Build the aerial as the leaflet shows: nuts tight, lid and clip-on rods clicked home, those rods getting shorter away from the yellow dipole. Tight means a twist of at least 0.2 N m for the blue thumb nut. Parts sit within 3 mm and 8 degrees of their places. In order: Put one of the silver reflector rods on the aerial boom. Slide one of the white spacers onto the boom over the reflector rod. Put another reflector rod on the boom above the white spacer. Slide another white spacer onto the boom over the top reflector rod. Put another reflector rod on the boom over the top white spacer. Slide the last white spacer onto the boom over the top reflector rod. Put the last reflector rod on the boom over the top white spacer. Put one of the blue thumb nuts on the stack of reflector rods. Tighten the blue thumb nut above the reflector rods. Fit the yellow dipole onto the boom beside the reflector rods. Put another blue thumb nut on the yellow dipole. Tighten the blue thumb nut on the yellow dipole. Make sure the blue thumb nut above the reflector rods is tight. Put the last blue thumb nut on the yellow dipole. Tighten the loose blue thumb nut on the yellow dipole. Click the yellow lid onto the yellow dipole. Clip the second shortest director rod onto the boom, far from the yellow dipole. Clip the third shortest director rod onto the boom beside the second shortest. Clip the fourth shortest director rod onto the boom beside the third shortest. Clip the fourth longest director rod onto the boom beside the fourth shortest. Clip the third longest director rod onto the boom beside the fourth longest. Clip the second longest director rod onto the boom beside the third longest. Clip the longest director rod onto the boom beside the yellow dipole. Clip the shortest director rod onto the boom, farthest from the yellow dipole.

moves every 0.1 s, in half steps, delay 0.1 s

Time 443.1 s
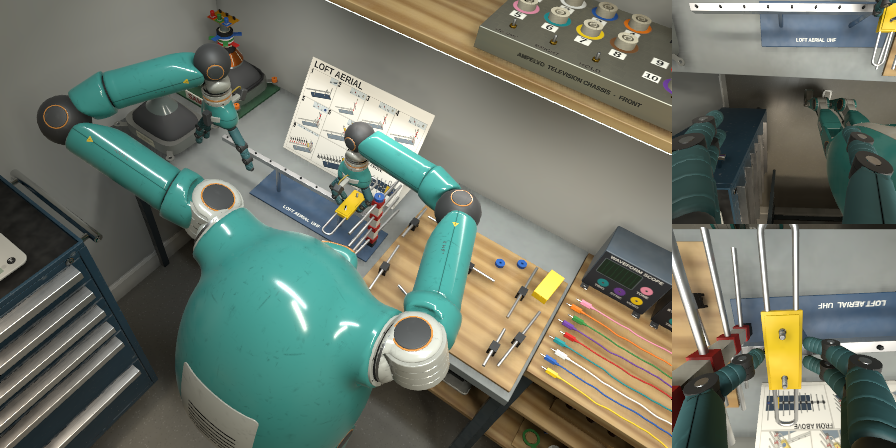C552 R527763477500600501416500555042t500470645i512529646m488528646e575701419 L450713470501600501580500440126t500575645i512426647m488426647e382672442

R500428500e498454500
R500420500
R502430500
R500452500
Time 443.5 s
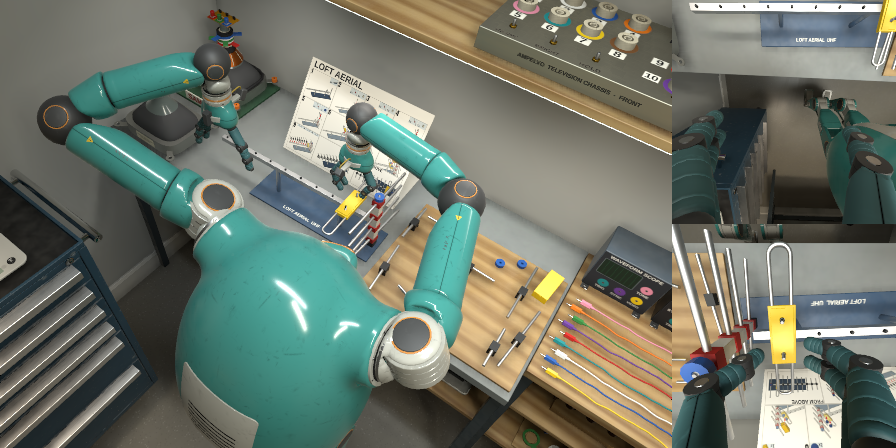C552 R527747477500600501416500555043t500470645i512529646m488530646e575693419 L450713470501600501580500440126t500575645i512426647m488426647e382672442

R500476500
hold
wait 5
R500502500
hold
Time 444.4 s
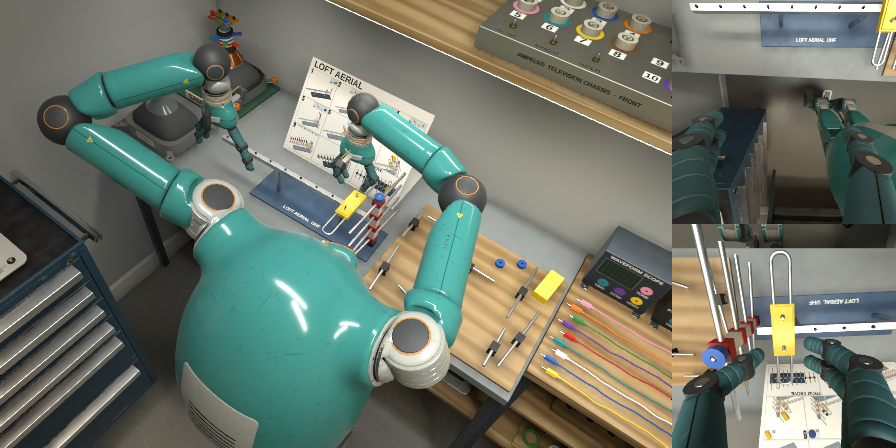C552 R527743477500600501416500555043t500470645i512529646m488530646e574689419 L450713470501600501580500440126t500575645i512426647m488426647e382672442

hold
hold
R510480499500498500500t500504500i500496500m500495500
R524464495500494500500
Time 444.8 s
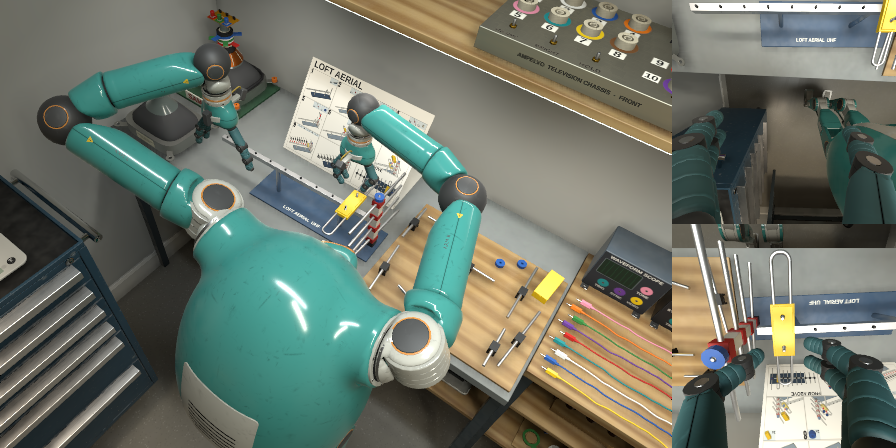C552 R527743476500600501416500554043t500470645i512529646m488530646e574690419 L450713470501600501580500440126t500575645i512426647m488426647e382672442

R545464489500486500500t500504500i500496500
R563476484500478500500t500501500i500499500m500499500
R587486481500472500500t500505499i500496499m500497499e564492466
R602496478500468500500t500501500i500499500m500499500
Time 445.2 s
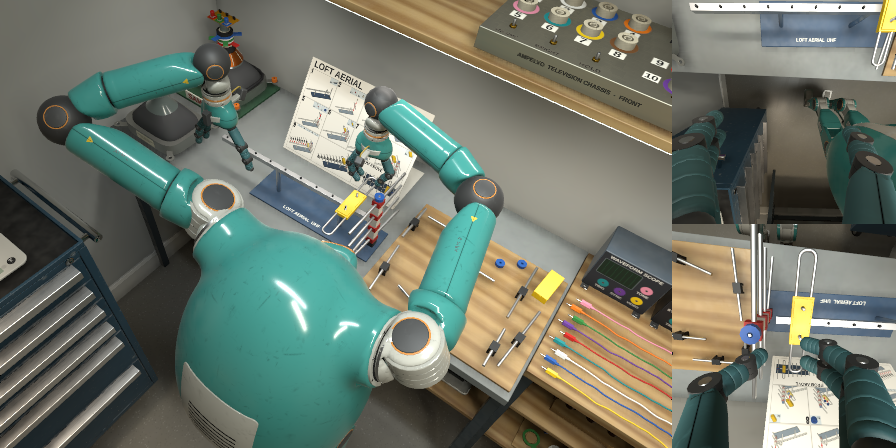C552 R538736474500600501410500544035t500473645i512526646m488525646e581687415 L450713470501600501580500440126t500575645i512426647m488426647e382672442

R606506474500466500500t500506499i500496499m500495499
R604516474500464498500t500499501i500500501m500500501
R600524478500466498500t500503500i500498500m500498500
R596534478498470500500t500498501i500501501m500502501
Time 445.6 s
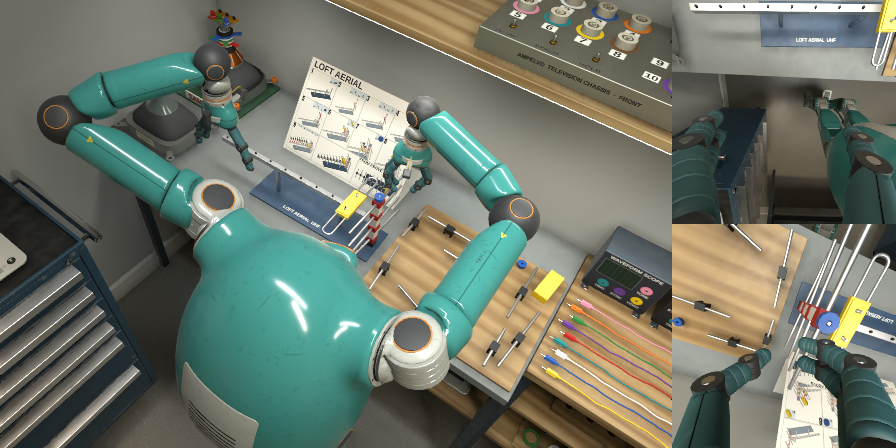C552 R561738469500600502402500519029t500477645i512523646m488523646e597688405 L450713470501600501580500440126t500575645i512426647m488426647e382672442

R594546478498470500500e551524455
R594554478500470500500e545524455
R592556477500470498500
R591554479500470498500t500499500
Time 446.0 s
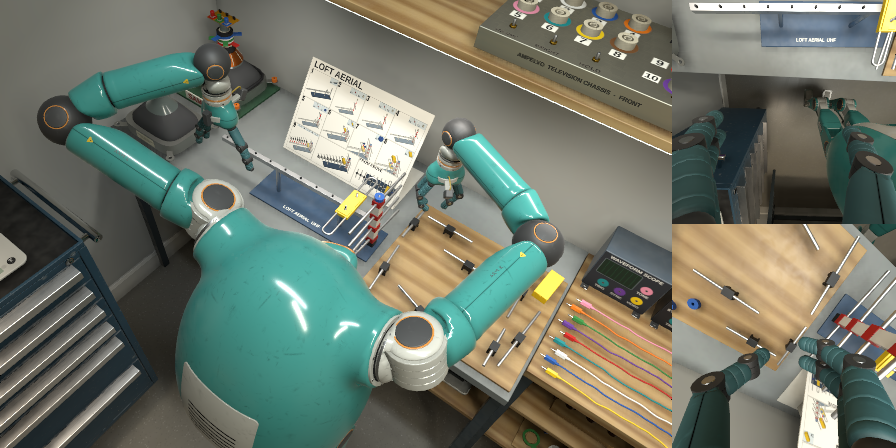C552 R581748464500600501400500497031t500476645i512524647m488524647e608694395 L450713470501600501580500440126t500575645i512426647m488426647e382672442

R591560479500470500500
R591556479500470500500
R592554477500470498500
R590556477500470498500
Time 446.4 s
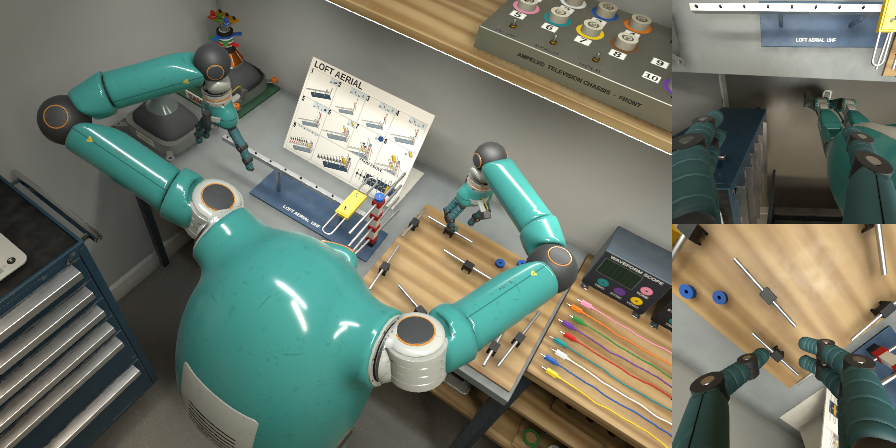C552 R601760459500600500403500474032t500475645i512524647m488524647e615701386 L450713470501600501580500440126t500575645i512426647m488426647e382672442

R590556477500470500500
R589556479500470500500e513520477
R585552481500472498500
R577546481500476498500
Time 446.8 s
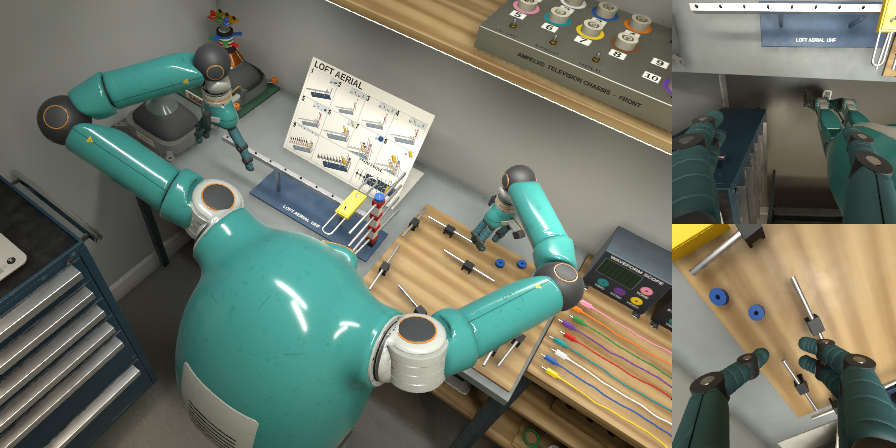C552 R621773454500600500412500453032t500475645i512524647m488524647e618707380 L450713470501600501580500440126t500575645i512426647m488426647e382672442

R557532485500482500500
R541526490500486500500
R518514497
R506504498
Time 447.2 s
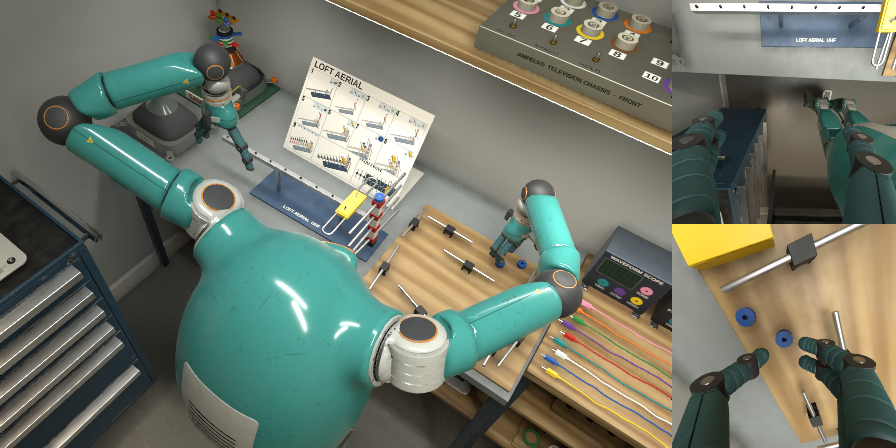C552 R632779451499600500418499443032t500475645i512524647m488524647e619711379 L450713470501600501580500440126t500575645i512426647m488426647e382672442

hold
hold
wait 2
R498514500
R498528500
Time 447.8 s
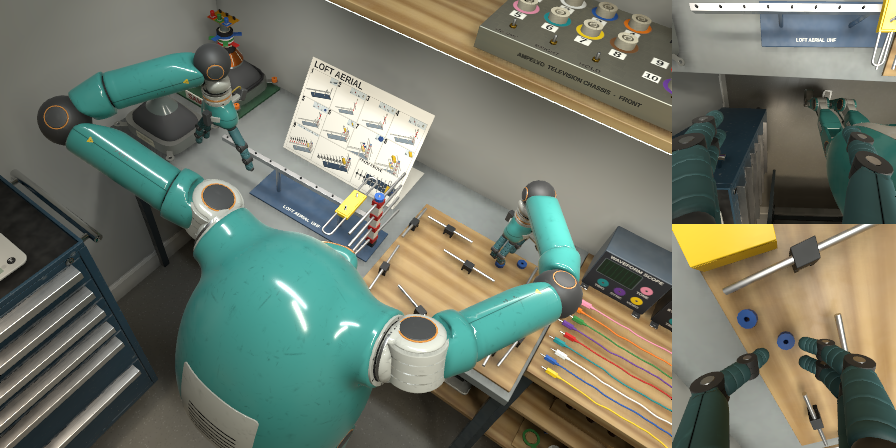C552 R632780451500600500418500443032t500475645i512524647m488524647e619711379 L450713470501600501580500440126t500575645i512426647m488426647e382672442

R498534500
R498532500
R498530500
R500524500
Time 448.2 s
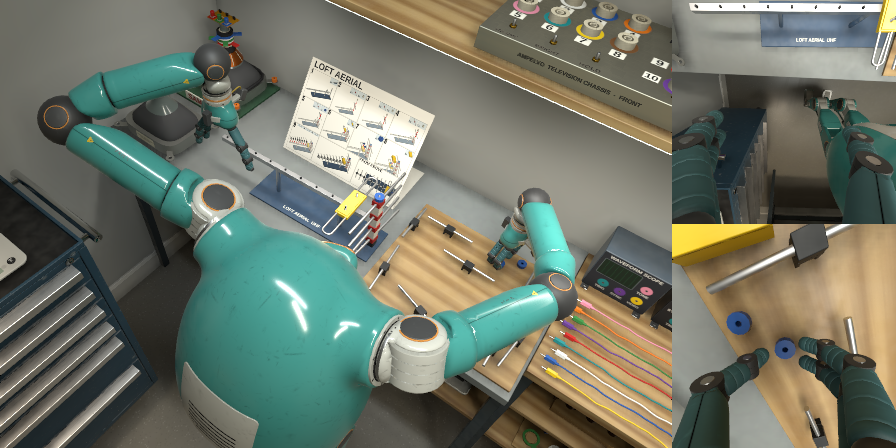C552 R632787451500600500418500443032t500475645i512524647m488524647e618714379 L450713470501600501580500440126t500575645i512426647m488426647e382672442

R500514500
R500506500
hold
hold
Rt500504500i500496500m500496500
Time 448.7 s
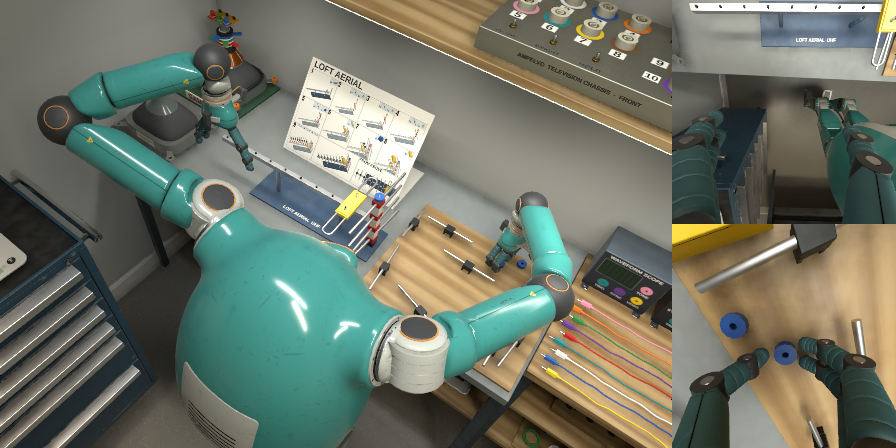C552 R632789451500600500418500443032t500475645i512524647m488524647e618716380 L450713470501600501580500440126t500575645i512426647m488426647e382672442

Rt500505500i500495500m500495500
Rt500505500i500495500m500495500
Rt500505500i500495500m500495500
Rt500501500i500499500m500499500
Rt500505499i500496499m500496499
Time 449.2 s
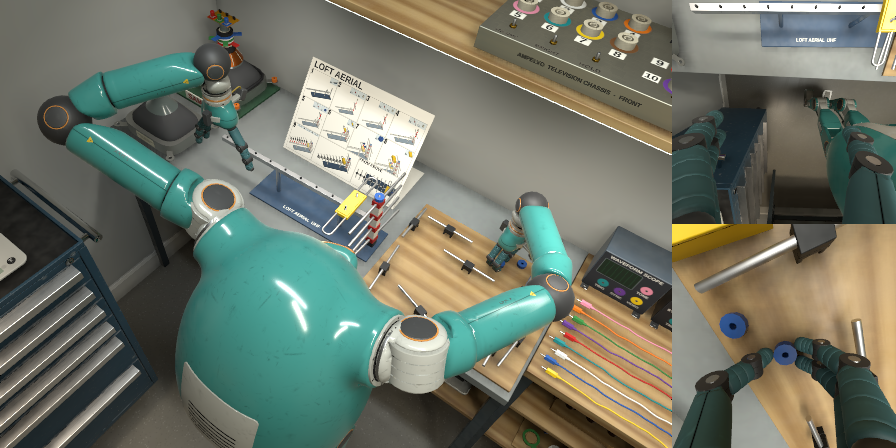C552 R632789451500600500418500443022t500480645i512519647m488519647e618716380 L450713470501600501580500440126t500575645i512426647m488426647e382672442

Rt500510496i500492497m500493497
Rt500507497i500494498m500495498
R500498500t500505498
R500488500t500505498m500496499
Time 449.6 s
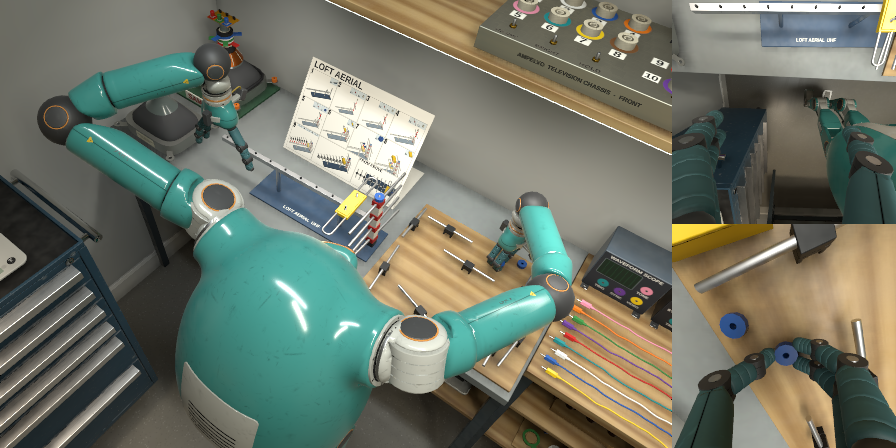C552 R632789451500600500418500443017t500483645i512517646m488516646e618716380 L450713470501600501580500440126t500575645i512426647m488426647e382672442

R500476500t500507498i500494498m500495499
R500466500
R500460500i500493498m500494498
R500464502500498500500t500508497m500493498e502476498
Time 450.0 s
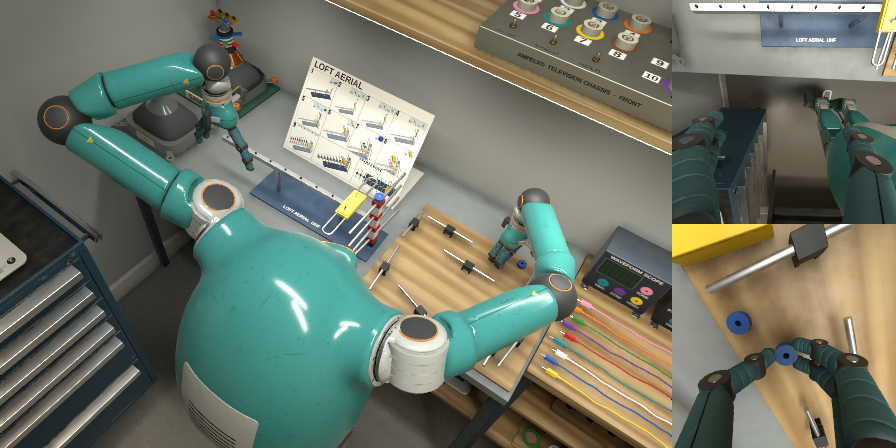C552 R632785451500600500418500443016t500483645i512517646m488516646e618714379 L450713470501600501580500440126t500575645i512426647m488426647e382672442

R500474500
R500486500i500493498
Rt500509497
Ri500492498m500493498
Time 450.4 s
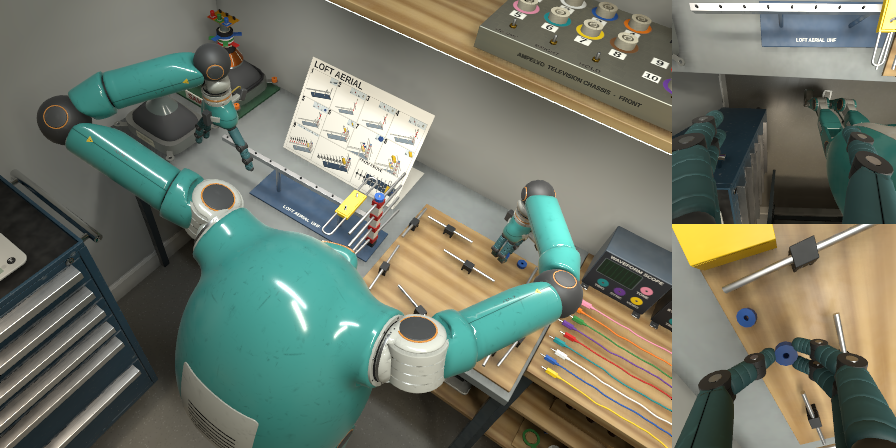C552 R632779451500600500419500442016t500483645i512517646m488516646e619710378 L450713470501600501580500440126t500575645i512426647m488426647e382672442

hold
R498498502i500492497m500492497
R482488507500496500500t500510496
R459476512500490500500i500492497
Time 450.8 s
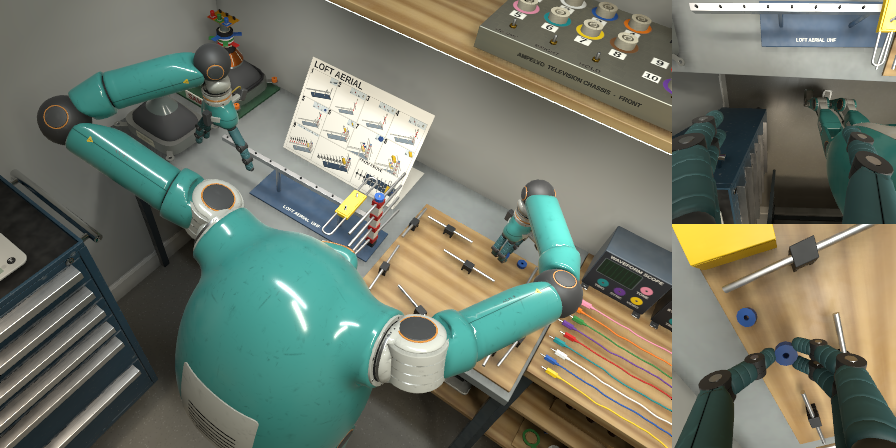C552 R632779451500600500419500442016t500483645i512516646m488516646e619710379 L450713470501600501580500440126t500575645i512426647m488426647e382672442

R435464520500484500500i500492497
R418454525500480500500t500511496
R410448529500480500500i500491497m500492497
R408450529500480500500e484472531
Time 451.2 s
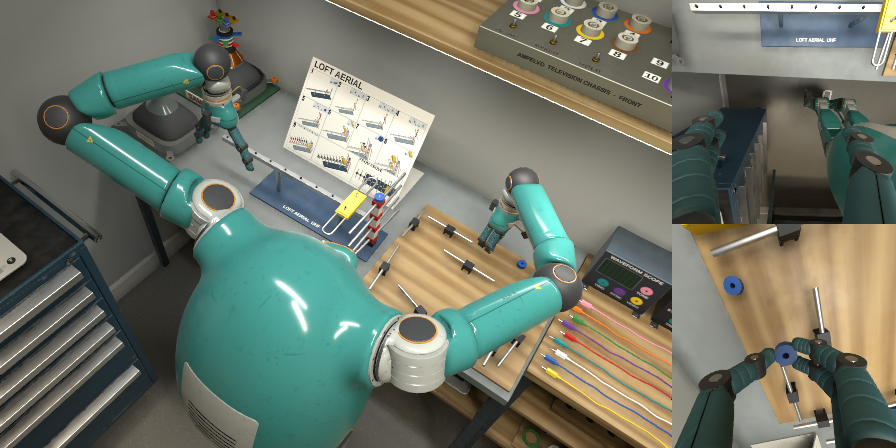C552 R619771455500600500425500433016t500483645i512516646m488516646e618707381 L450713470501600501580500440126t500575645i512426647m488426647e382672442

R408450529500478502500e480470537
R410450529500478502500
R408448529500478500500
R408448529500478500500
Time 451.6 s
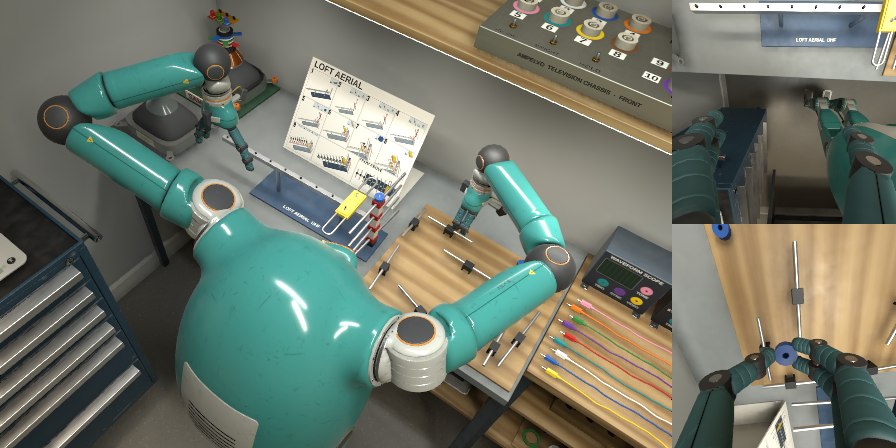C552 R599760462500600500437500422015t500483645i512516646m488516646e614701388 L450713470501600501580500440126t500575645i512426647m488426647e382672442

R408448529500478502500
R408450529500478502500
R408450529500478500500
R408448529500478500500e447466549
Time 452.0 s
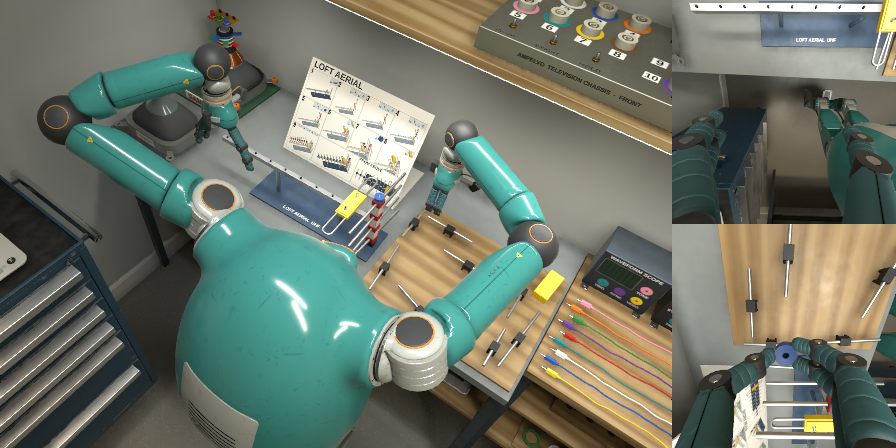C552 R579749468500600500451500413015t500483645i512516646m488516646e606697398 L450713470501600501580500440126t500575645i512426647m488426647e382672442

R408450529500478500500e441464547
R408456529500478500500
R404466530500476500500
R402480530500476500500
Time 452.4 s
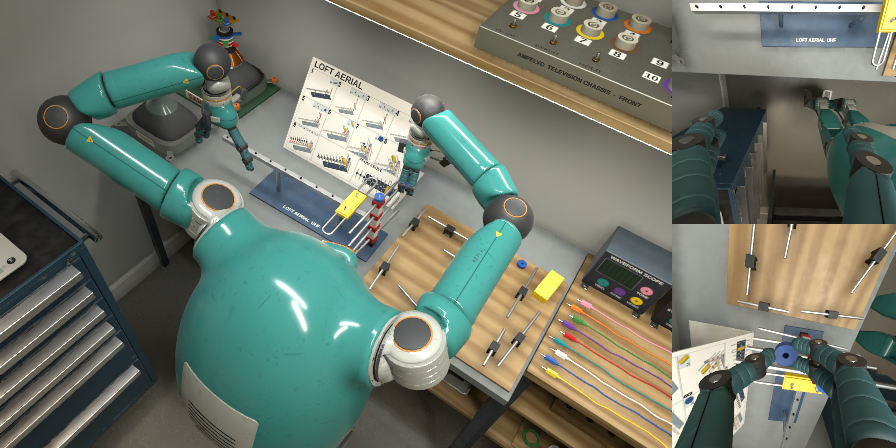C552 R559739474500600500466500406015t500483645i512516646m488516646e593690408 L450713470501600501580500440126t500575645i512426647m488426647e382672442

R408500529500478500500
R418520525500480500500
R433542520502484500500
R447556517502488502500
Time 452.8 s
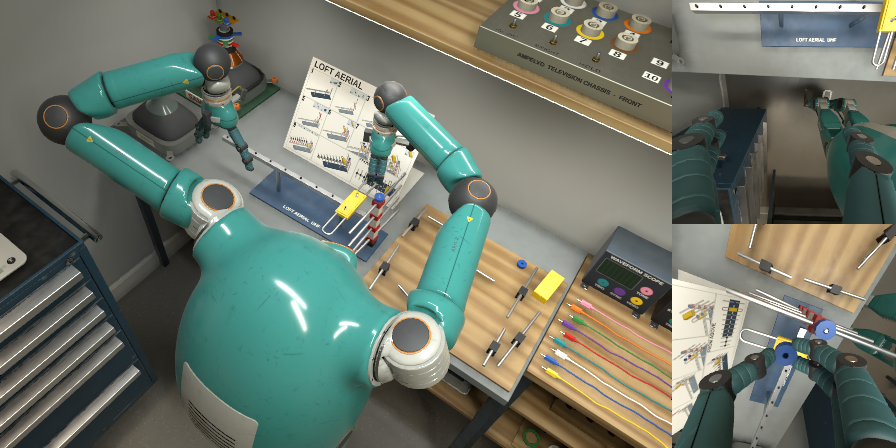C552 R539738480500600499482499402015t500483645i512516646m488516646e577690417 L450713470500600501580500440126t500575645i512426647m488426647e382672442

R463552512500492502500e473522512
R476538507500494500500
R488520503
hold
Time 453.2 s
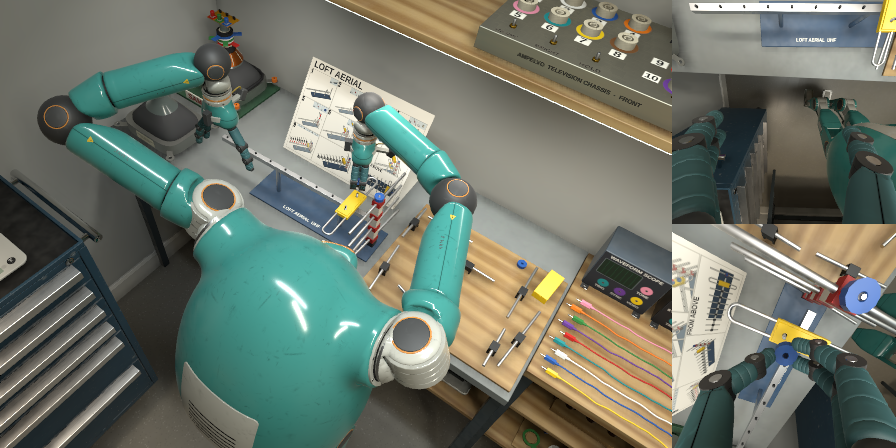C552 R530748483500600500489500401015t500483645i512516646m488516646e570695421 L450713470501600501580500440126t500575645i512426647m488426647e382672442

hold
hold
hold
R506518500
R510534501
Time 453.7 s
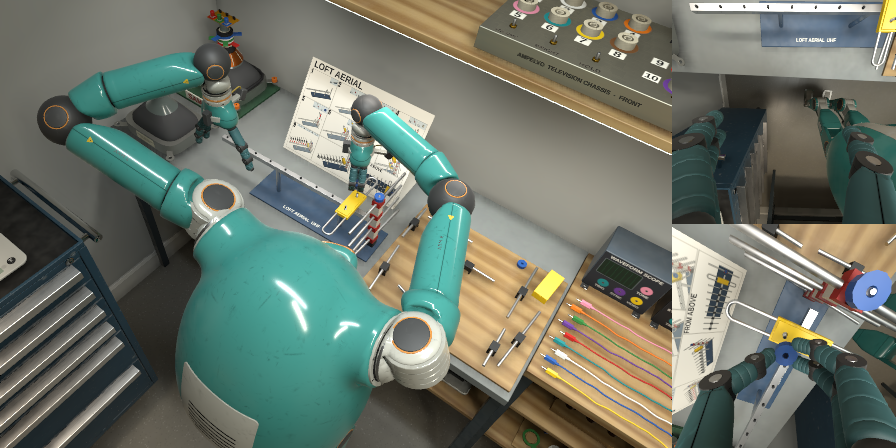C552 R530749483500600500490500401015t500483645i512516646m488516646e570695421 L450713470501600501580500440126t500575645i512426647m488426647e382672442

R508534500
R504524500
R500522498
R500520498
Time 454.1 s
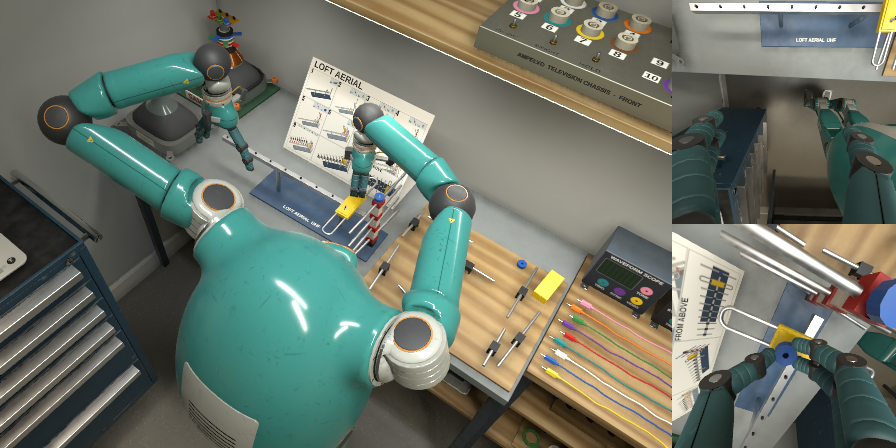C552 R531756483500600500490500401015t500483645i512516646m488516646e571699420 L450713470501600501580500440126t500575645i512426647m488426647e382672442

R500512500
hold
hold
R502502500500546500500t500514494i500489496m500490496
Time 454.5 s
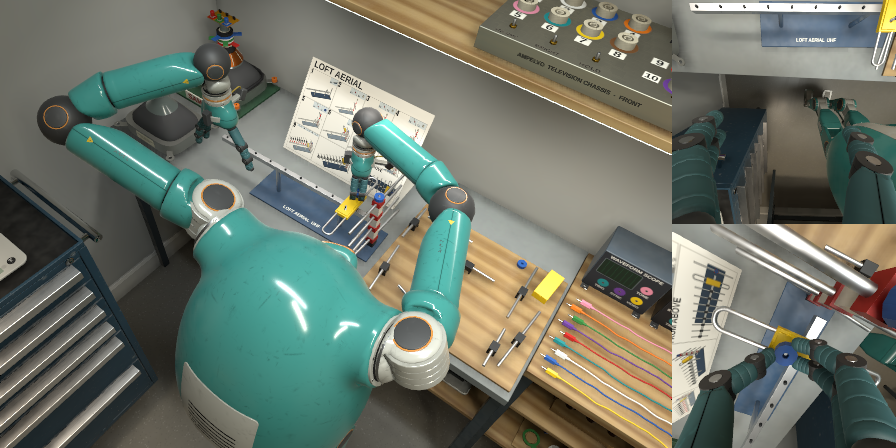C552 R531758483500600500490500401015t500483645i512516646m488515646e571700420 L450713470501600501580500440126t500575645i512426647m488426647e382672442

R502502500500590500500t500515494m500489496e502498498
R502502500500608500500
R502502500500610500500i500488496m500488496
R502502500500610500500e504498500
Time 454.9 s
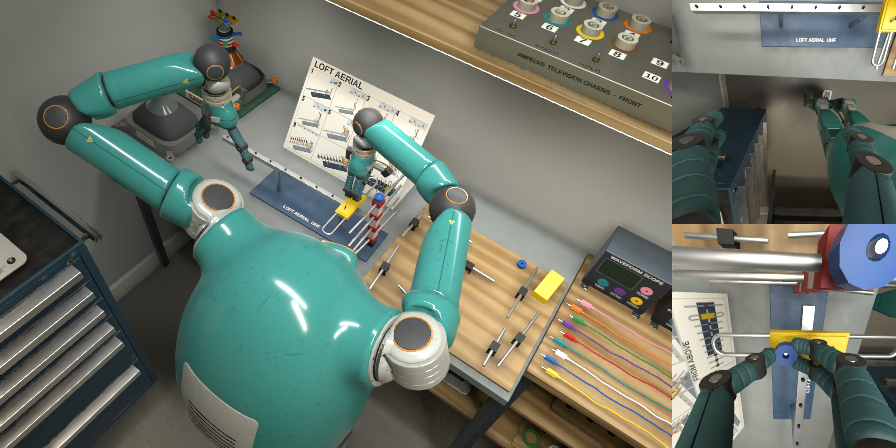C552 R531758483500600500441500419015t500484645i512516646m488515646e572700420 L450713470501600501580500440126t500575645i512426647m488426647e382672442

R502502498498610500500
R502502498498608500500
R502502498500608500500e502496498
R500502498500610500500
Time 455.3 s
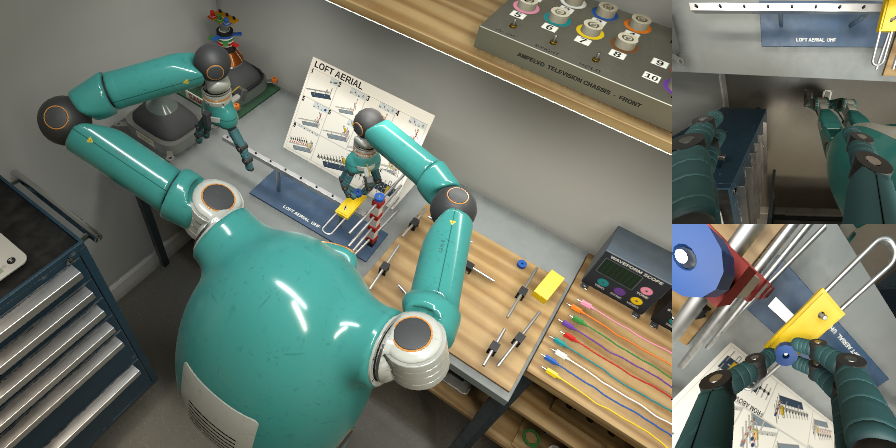C552 R532758483500600500401500487015t500484645i512516646m488515646e572700420 L450713470501600501580500440126t500575645i512426647m488426647e382672442

R500502498500610500500
R500502500498610500500t500514494i500489496m500489496
R500502500498608500500e500494502
R500502500500608500500
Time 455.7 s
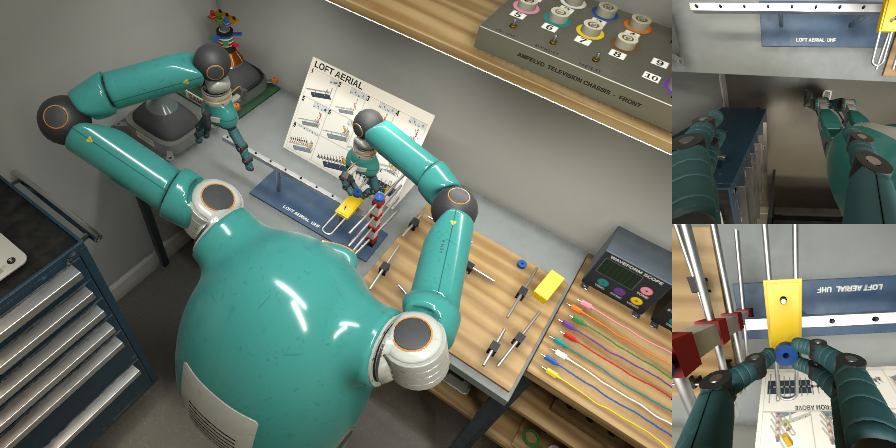C552 R531758482500600500423500563015t500484645i512516646m488515646e573700420 L450713470501600501580500440126t500575645i512426647m488426647e382672442

R500502500500610500500
R500502500500610500500
R500502500498610500500e496496500
R500502500498608500500
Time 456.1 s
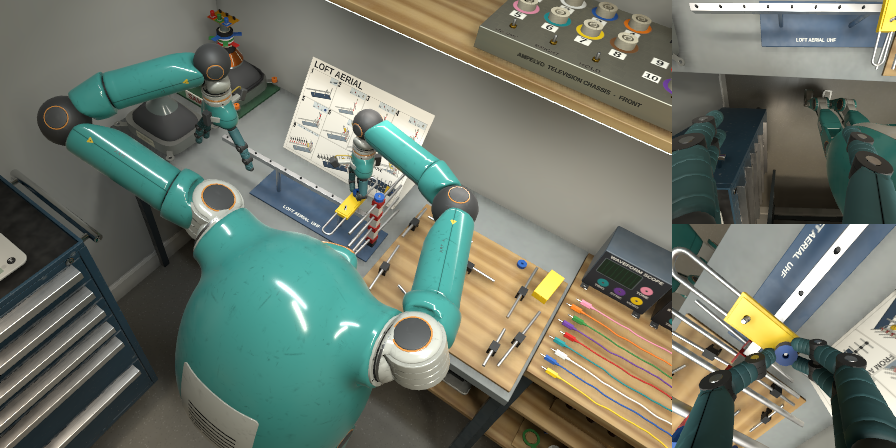C552 R531758482500600501493499600015t500484645i512516646m488515646e573699420 L450713470501600501580500440126t500575645i512426647m488426647e382672442

R500502500500608500500
R500502500500610500500
R500502502498610500500e494494502
R500502502498608500500
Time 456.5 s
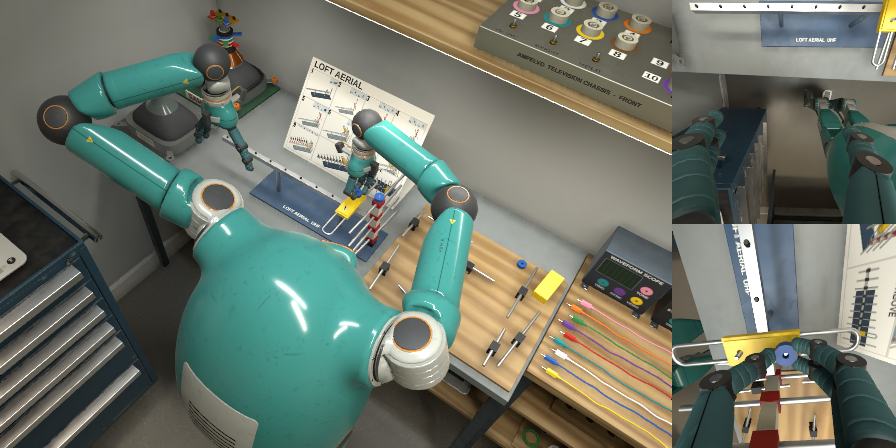C552 R531758482500600501567500574015t500484645i512516646m488515646e572699420 L450713470501600501580500440126t500575645i512426647m488426647e382672442

R500502502500608500500
R500502502500610500500
R500502502498610500500e496494502
R502502502498608500500
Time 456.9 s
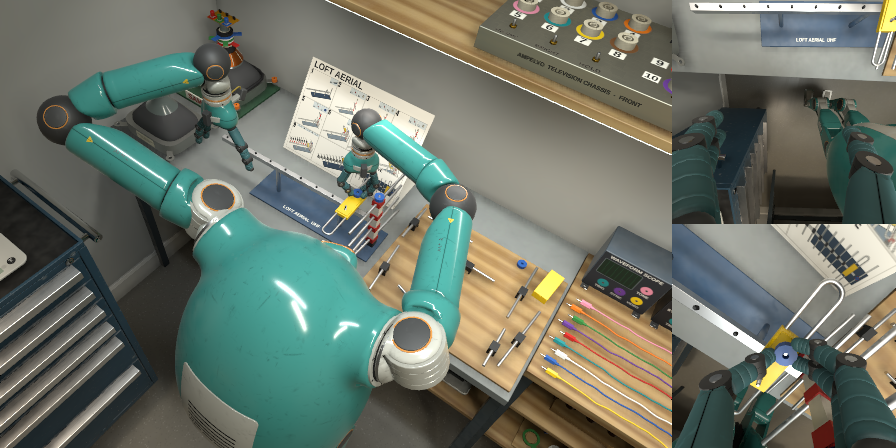C552 R531758483500600500600500502015t500484645i512516646m488515646e572698420 L450713470501600501580500440126t500575645i512426647m488426647e382672442

R502502502500602500500
R502500500500564500500
R500502500500522500500
R500502500
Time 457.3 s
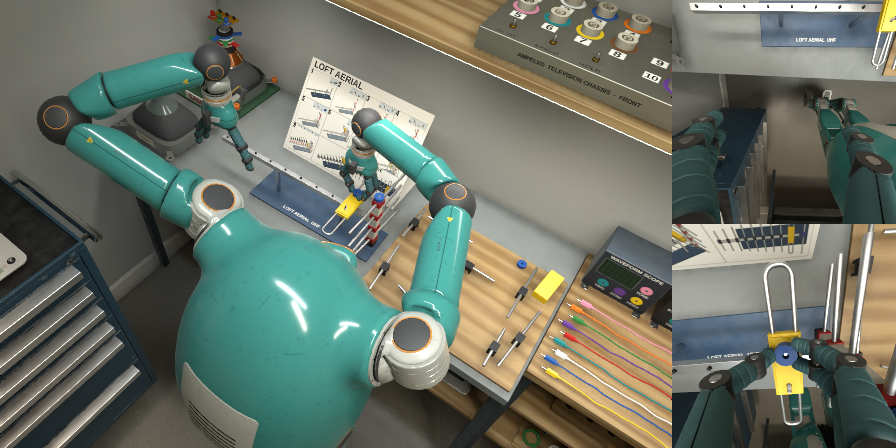C552 R531758483500600500579500439015t500483645i512516646m488515646e571698420 L450713470501600501580500440126t500575645i512426647m488426647e382672442

R500500500500500500500
Rt500511495i500492497m500492497
R500502500t500504499i500497499m500497499
Rt500499500i500501500m500501500
Rt500498500i500502500m500502500
Rt500497500i500503500m500503500
Rt500496500i500504500m500504500
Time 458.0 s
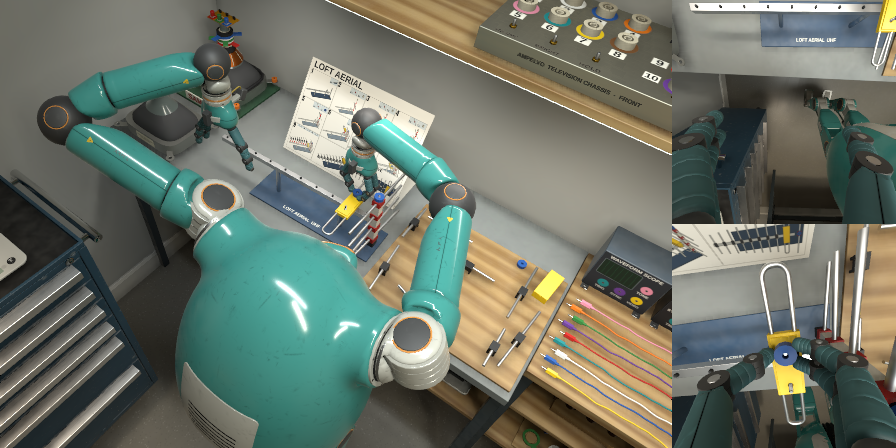C552 R531759483500600500578500438019t500481645i512517646m488517646e571698420 L450713470501600501580500440126t500575645i512426647m488426647e382672442

Rt500494500i500506500m500507500
Rt500496500
Rt500497500
Ri500502501m500501501
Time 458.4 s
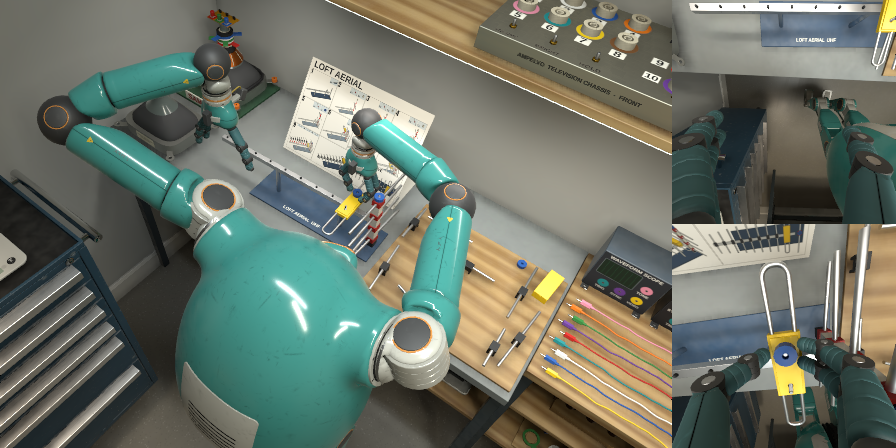C552 R531759483500600500578500438030t500476645i512523646m488523646e571698421 L450713470501600501580500440126t500575645i512426647m488426647e382672442

R500500500500492500500m500500501
R500500500500454500500
R500500498500414500500e500498500
R500500498500394500500
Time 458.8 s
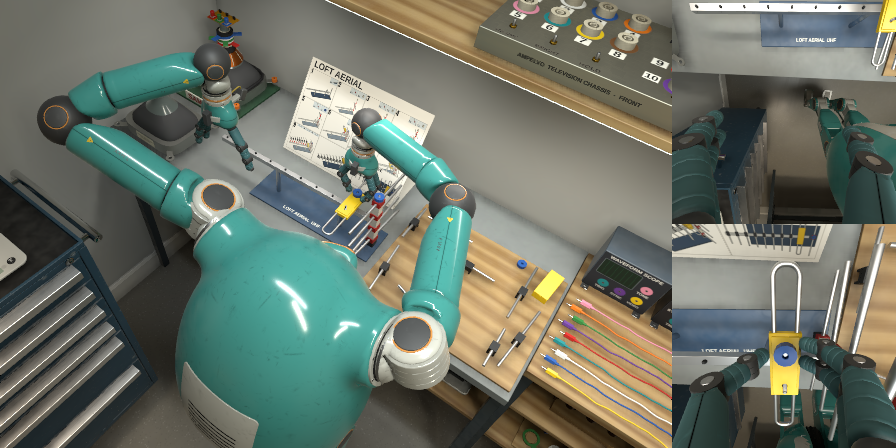C552 R531759483500600500591500457032t500475645i512524647m488524647e571698421 L450713470501600501580500440126t500575645i512426647m488426647e382672442

R500498498500388500500
R500500498500388500500
R500500498502390500500e504500498
R500502498500390500500
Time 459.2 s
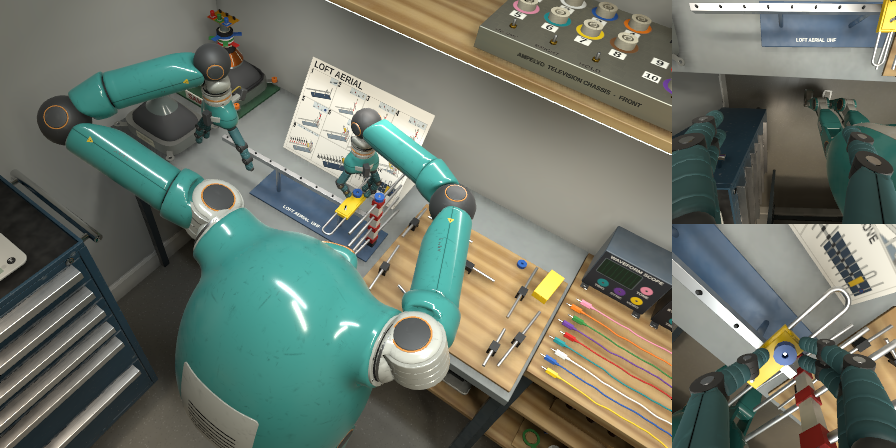C552 R531759482501600500593500538032t500475645i512524647m488524647e572698420 L450713470501600501580500440126t500575645i512426647m488426647e382672442

R502500498500390500500
R502502498500388502500
R502500500500390500500e504498500
R502500500500390500500
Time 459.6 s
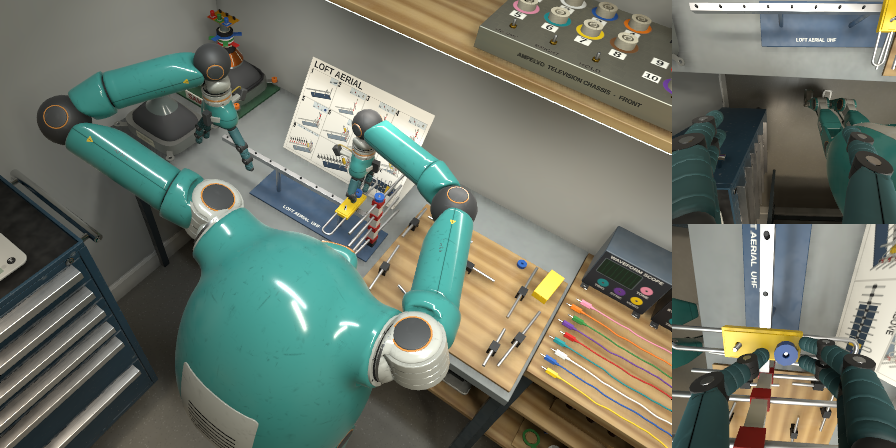C552 R531759482500600500535500594032t500475645i512524647m488524647e572699420 L450713470501600501580500440126t500575645i512426647m488426647e382672442

R502498502502390500500
R502498502502388500500
R502500500500390500500e498498498
R502502500500388500500
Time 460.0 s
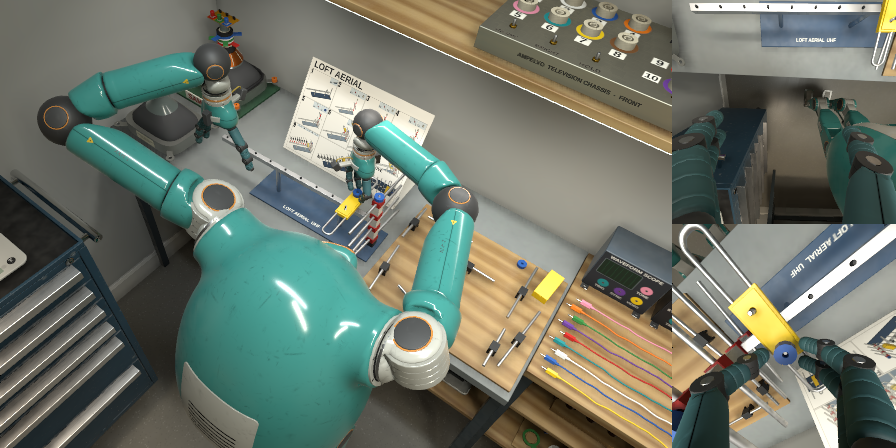C552 R531759482500600501454499589032t500475645i512524647m488524647e573700420 L450713470501600501580500440126t500575645i512426647m488426647e382672442

R502500502500390500500
R500502502500390500500
R500500502500390500500e500498502
R500500502500388500500
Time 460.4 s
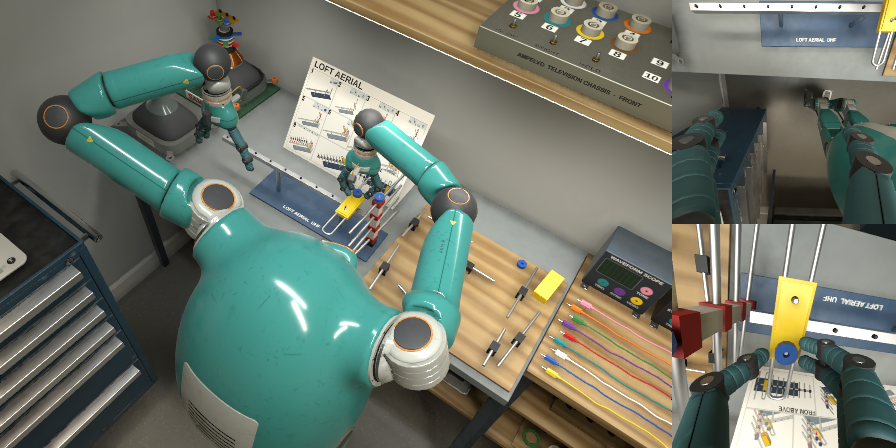C552 R532759483500600500404500527032t500475645i512524647m488524647e573700420 L450713470501600501580500440126t500575645i512426647m488426647e382672442

R500500502502388500500
R498498502502390500500
R500500500500390500500e494496500
R498500502500388500500
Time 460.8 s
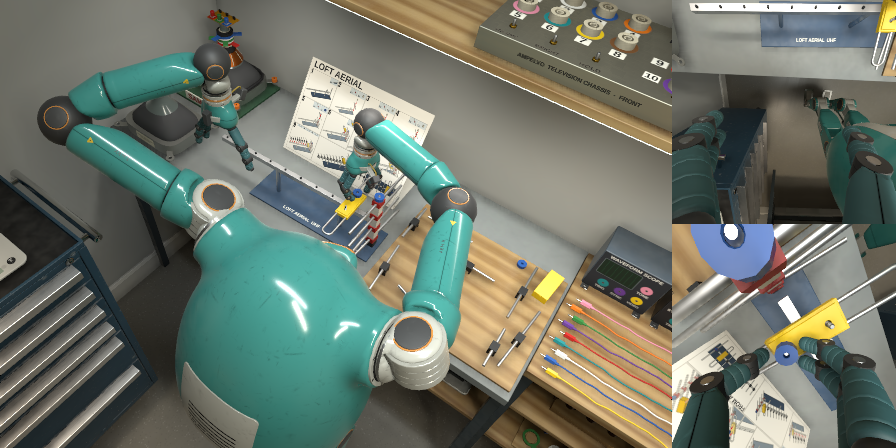C552 R532759483500600500415500447032t500475645i512524647m488524647e573701420 L450713470501600501580500440126t500575645i512426647m488426647e382672442

R498498502502390500500
R498504500500390500500
R500500500500388500500
R498500500502388500500e500496502
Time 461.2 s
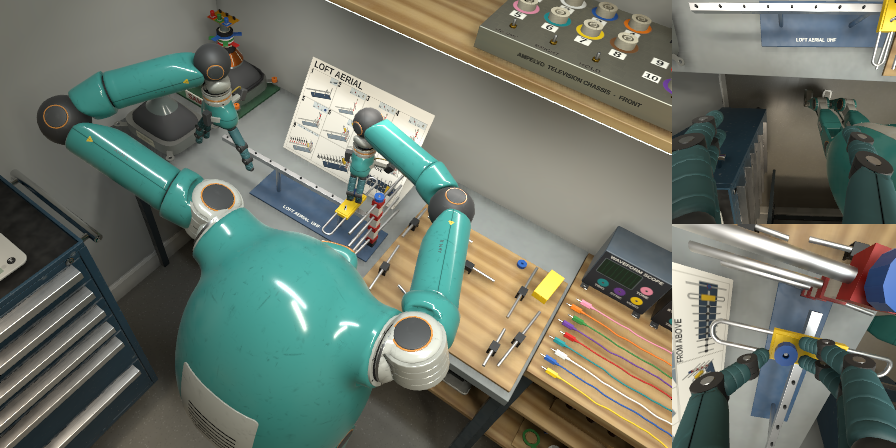C552 R531759483500600499481499402032t500475645i512524647m488524647e571701420 L450713470501600501580500440126t500575645i512426647m488426647e382672442

R498500500502398500500
R500498500500436500500
R500500500500476500500
hold
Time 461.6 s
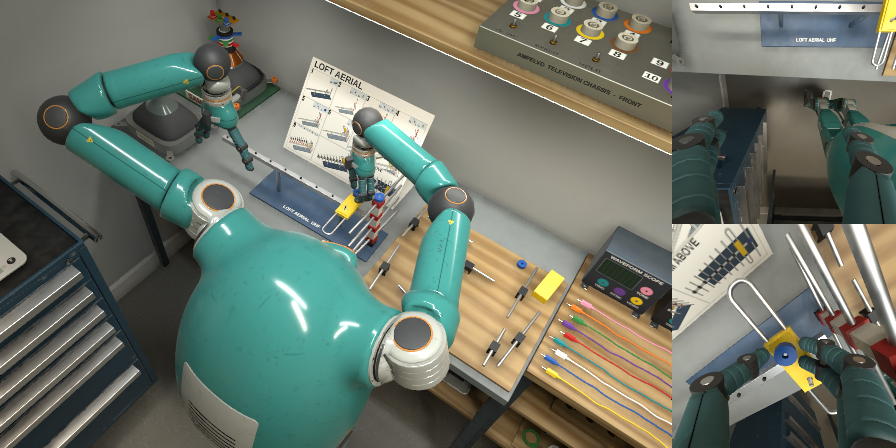C552 R531758483500600499540500408032t500475645i512524647m488524647e571700420 L450713470501600501580500440126t500575645i512426647m488426647e382672442

R500500500
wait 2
Rt500504500i500494500m500495500
hold
Rm500494500
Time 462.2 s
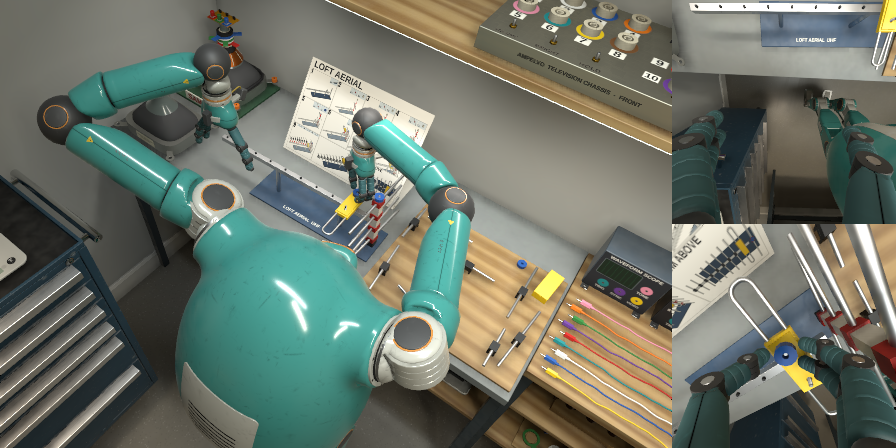C552 R531758483500600500540500408028t500477645i512522647m488522647e571700420 L450713470501600501580500440126t500575645i512426647m488426647e382672442

Rt500504501i500494500m500494500
Rt500504501
Rt500505500m500499499
Rt500504498i500497498m500496498
